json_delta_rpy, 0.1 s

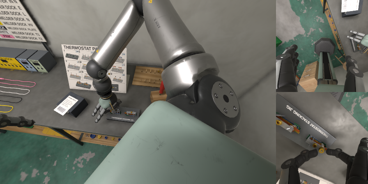R 419 -217 53, 1 1 -100, 31 95 1, 19, tips 0 -19 129, 23 100 131, 0 18 131, -23 101 131. L 398 103 361, 0 0 -100, 0 -100 0, 126, tips 0 76 145, 23 -74 147, 0 -74 147, -23 -74 147. Base. Head -52 52. Camera 101 -60 638, 38 -48 -79, -79 -62 0

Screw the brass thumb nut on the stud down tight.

{"right": {"grip": 0.16}}
